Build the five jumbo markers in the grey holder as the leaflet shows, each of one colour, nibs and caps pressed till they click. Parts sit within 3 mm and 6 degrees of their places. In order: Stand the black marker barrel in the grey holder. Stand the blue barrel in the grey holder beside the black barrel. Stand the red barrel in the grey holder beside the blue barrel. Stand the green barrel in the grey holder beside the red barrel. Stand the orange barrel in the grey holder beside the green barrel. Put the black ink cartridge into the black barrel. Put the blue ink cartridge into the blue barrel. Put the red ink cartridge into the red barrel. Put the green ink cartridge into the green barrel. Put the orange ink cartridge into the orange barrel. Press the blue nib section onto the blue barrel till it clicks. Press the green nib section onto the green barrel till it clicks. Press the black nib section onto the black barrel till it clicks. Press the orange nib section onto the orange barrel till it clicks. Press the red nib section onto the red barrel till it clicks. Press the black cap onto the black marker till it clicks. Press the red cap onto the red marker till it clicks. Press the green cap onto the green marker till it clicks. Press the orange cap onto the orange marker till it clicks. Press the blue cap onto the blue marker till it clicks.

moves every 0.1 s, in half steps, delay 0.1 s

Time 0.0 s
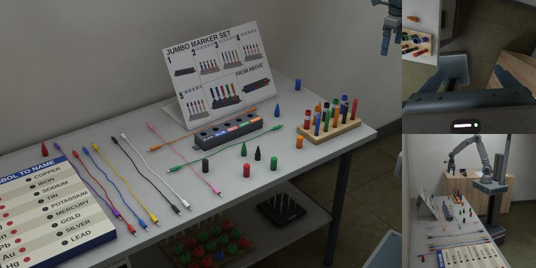C535 R668705675500600501564499577110e687595605

hold
B500500503
B500500510
B500500521
B500500533
R497500499 B500500543
B500500552
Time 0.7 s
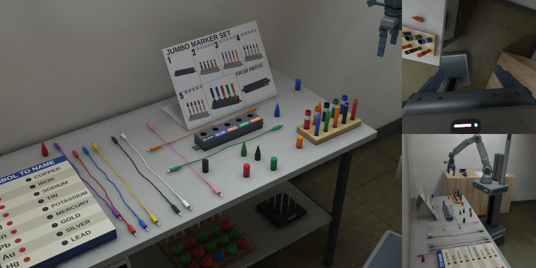C535 R662705673500600501560499580110e684595604

B500500560
B500500567
B500500574
R499500498 B500500579
B500500584
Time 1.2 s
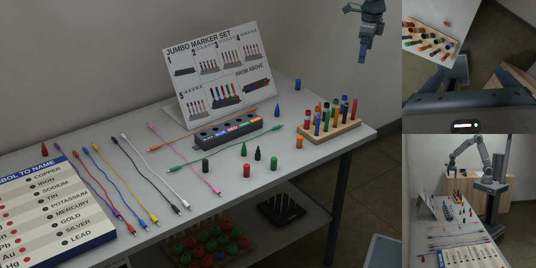C535 R639705661500600501542499591110e675595599

B500500586
B500500588
B500500587
B500500586
B500500583
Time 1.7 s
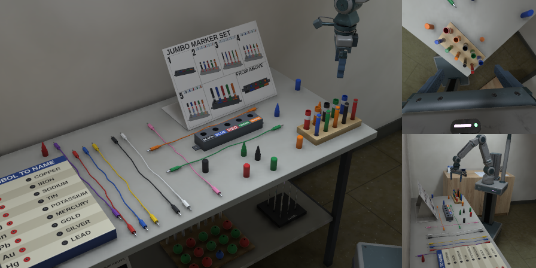C535 R611705637500600501513499599110e664595588

B500500579
B500500574
B500500567
B500500559
B500500549
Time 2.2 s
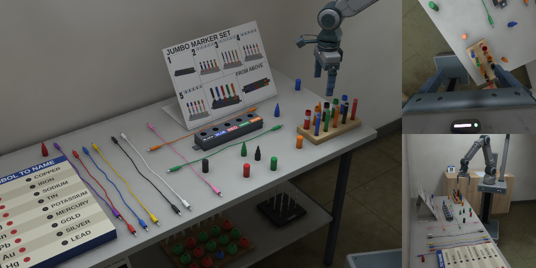C535 R594705609500600501486499599110e658595576

B500500540
R499500503 B500500530
B500500519
R501500502 B500500509
R501500502 B506500504
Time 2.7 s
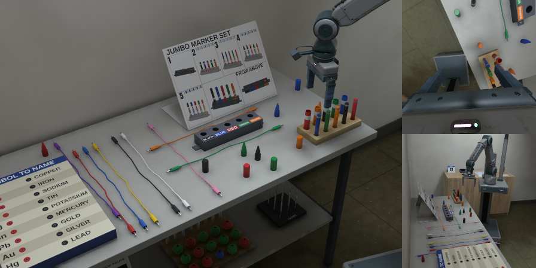C535 R588705594500600501473499596110e656595570

B517500506
B532500511
B545501517
R497500499 B555501522
R499500498 B562501525
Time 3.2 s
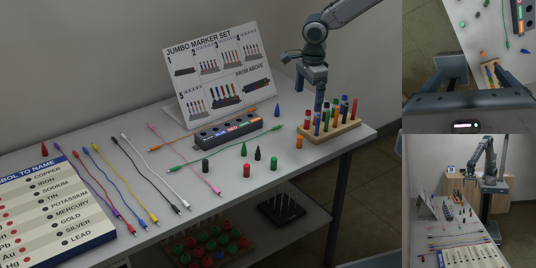C535 R577705587499600500470499595110e645595565

B566502526
B567502527
B564502526
B559501521
B550501519
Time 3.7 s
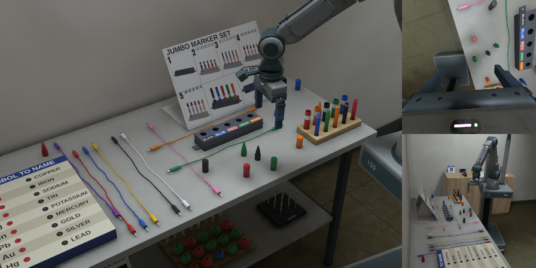C535 R544705565500600500461499592110e614595549

B540501515
B526500510
B512500504
hold
R503498503
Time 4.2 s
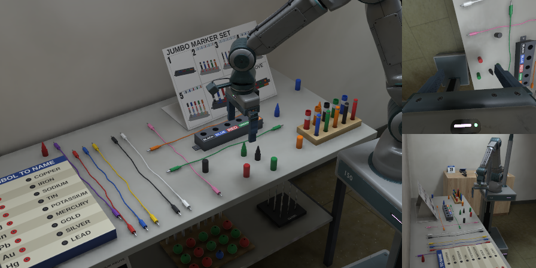C535 R526706551500600501457499590110e597595539

hold
hold
hold
hold
R518504520500510500460
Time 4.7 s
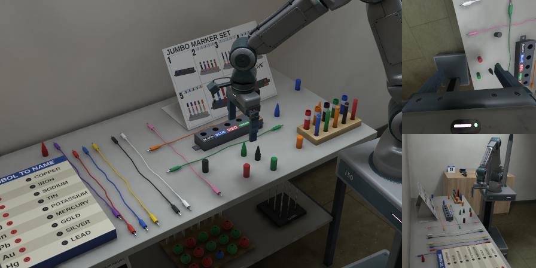C535 R527705552499600500457499590110e598595539

R539508541500520500460
R560512563500530500460
R570516571500534500464
R573516576500538500500
R576516577500538500500
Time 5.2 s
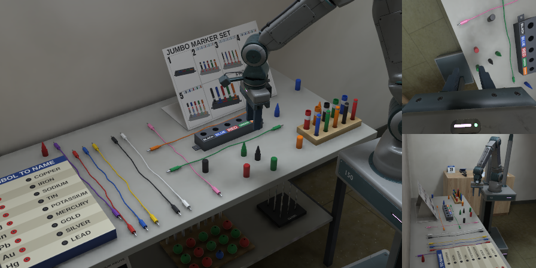C535 R537708562499600500474499597034e603593541

R573516576500538500500
R573516576500536500500
R573516576499538498500
R576516577499538498500
R576516577502538499500
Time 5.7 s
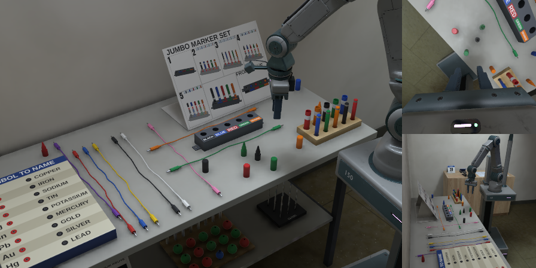C535 R557712582499600500507500600034e609592545

R574516578502536499500
R573516576500538500500
R573518576499538498500
R573516576500538500500
R571516577502536499500
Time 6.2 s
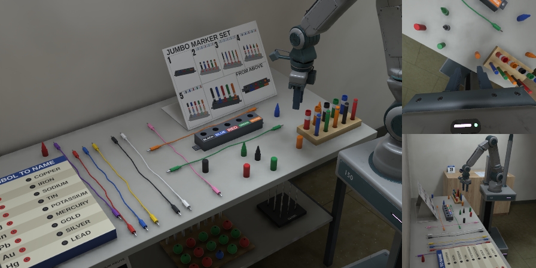C535 R576716601500600500540500592034e610593552

R574516578502538499500
R574516578500538500500
R573516576500538500500
R573516576500536500500
R570516576502536499500
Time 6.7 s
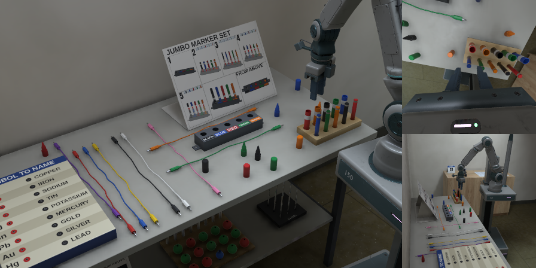C535 R595720620500600500567500574034e610596563

R566514571500534500500
R552512555500528500500
R537508538500518500500
R518504520502508499500
hold
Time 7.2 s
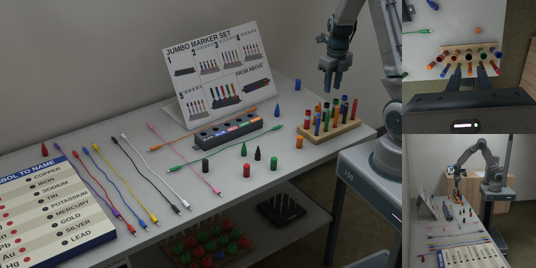C535 R610724636499600500584501554034e611601574

hold
hold
R489524501499500498500
R479552503
R479580503
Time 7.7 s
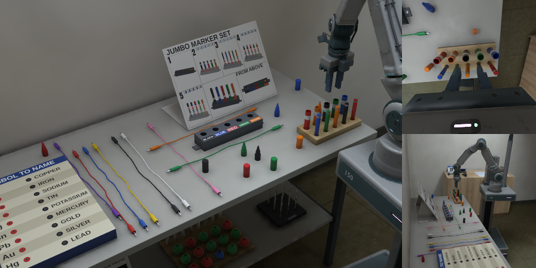C535 R611725637500600500585500553034e610602576

R490586502
R500572500
R500548500
R500522500
hold
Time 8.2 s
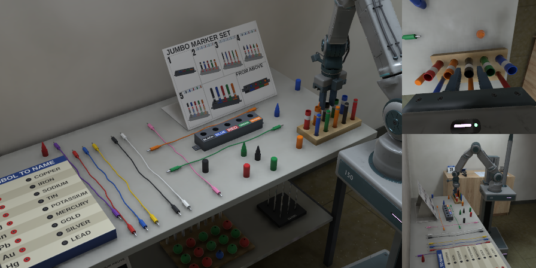C535 R608743637501600499585500553034e606612587

hold
R499500498500500500466
hold
hold
R500500500
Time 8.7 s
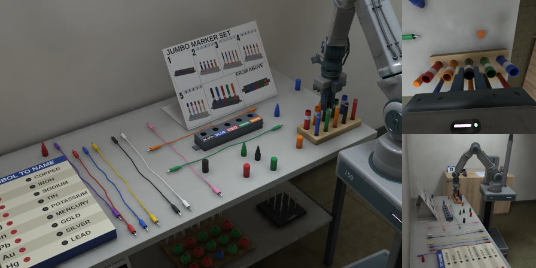C535 R608744637501600500585500553019e606612588

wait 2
R500472500
R500440500
R500410500
R495400498
R473404495
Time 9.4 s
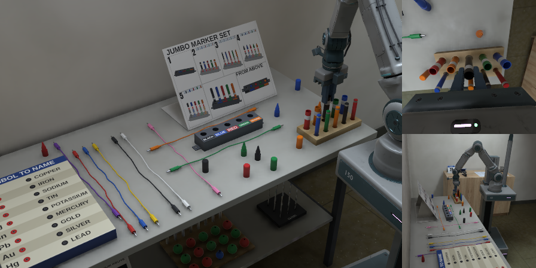C535 R608734637500600500585500553019e607607581

R448420489
R421452481e489484461
R402482479
R394506476
R392514475
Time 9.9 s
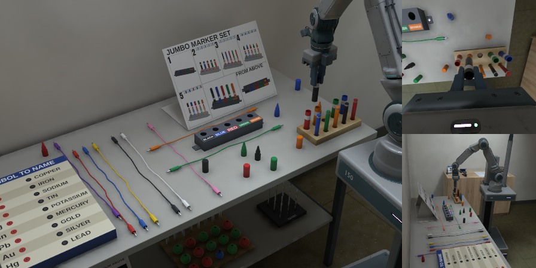C535 R593717634501600500585499553019e606600569

R393518474
R394516476
R394516476
R392516477
R393516474
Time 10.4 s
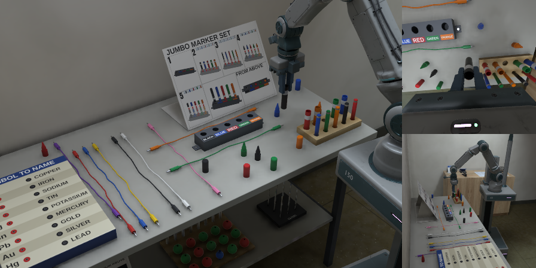C535 R566721629501600500585500553019e593605567

R393518474
R394516476
R394516476
R394516476
R392516475
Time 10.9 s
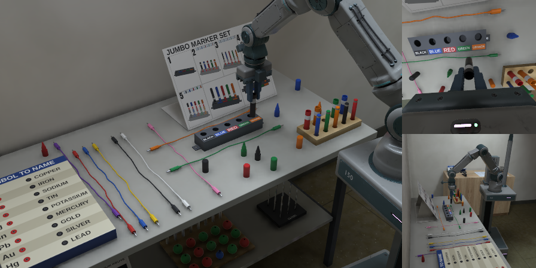C535 R539725623501600500585500553019e579613566

R392516475
R394516476
R397516477
R404516478
R424512482
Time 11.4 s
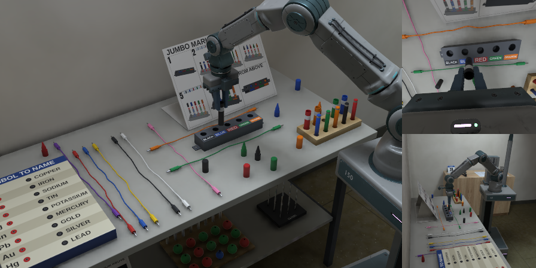C535 R512729617501600500585500553019e566626564

R448508489
R476502496
R493502499
hold
hold
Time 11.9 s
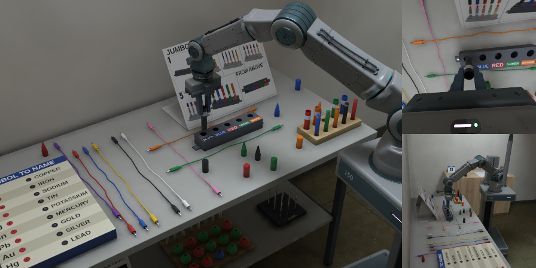C535 R500731615500600500585500553019e560633563

hold
R500498500
R501498502
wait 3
R497504493
R494510487
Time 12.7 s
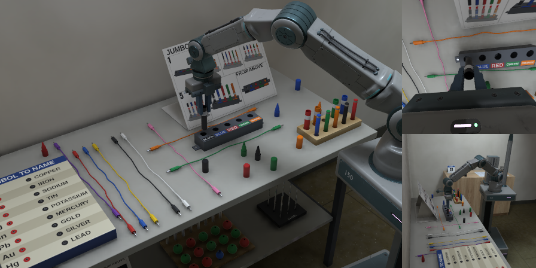C535 R500731615500600500585500553019e560633564

R495516489
R498518496
R500518500
R500520500
R499524498
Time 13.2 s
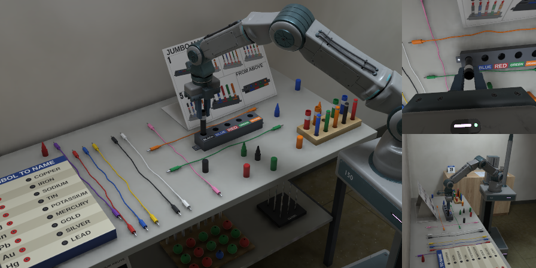C535 R499735613500600500585500553019e559635563

R500528500
R500530500
R502528499
R500522500
R500514500
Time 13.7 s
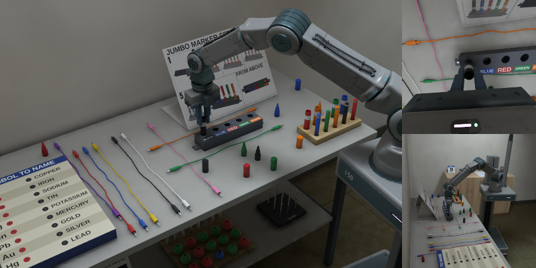C535 R499742613500600500585500553019e557639564

hold
hold
R500502500500500500515
hold
hold
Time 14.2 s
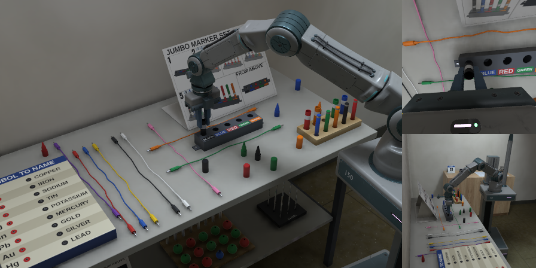C535 R499743613500600500585500553021e557639564

hold
R502492499
R500466500
R504434500
R521414508
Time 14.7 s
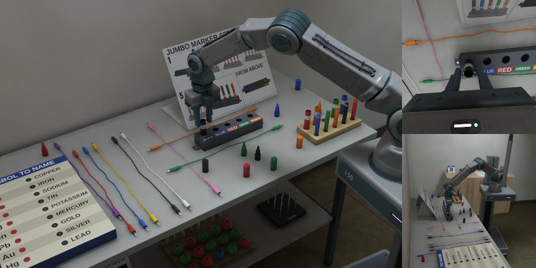C535 R499739613500600500585500553034e557638564

R546416514
R574442523
R594472527
R605496531
R605506531
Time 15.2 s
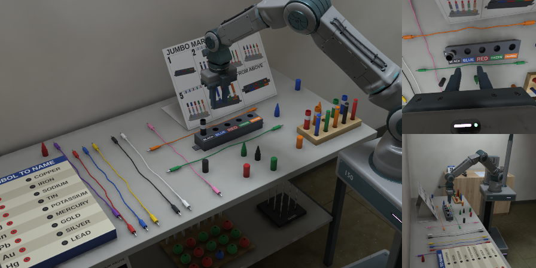C535 R515725618500600500585500553034e568623563

R605510531
R605510531
R605508531
R605508531
R605508531
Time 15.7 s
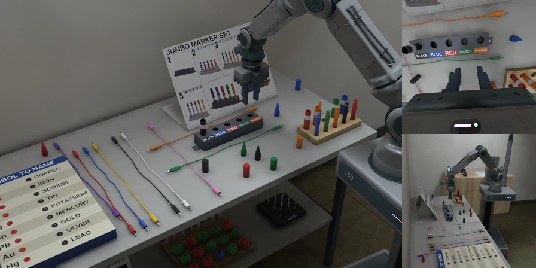C535 R542727625500600500585500553034e579614567

R605510533
R605510533
R605510531
R605508531
R605508531
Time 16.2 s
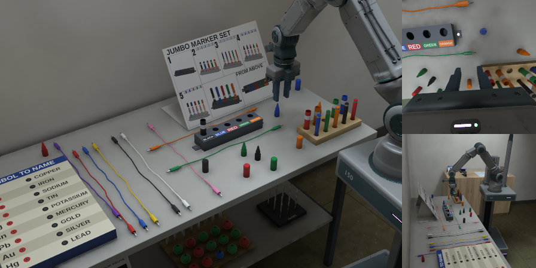C535 R569730633500600500585500553034e590610573

R605510531
R605510531
R605508531
R605508531
R603508532
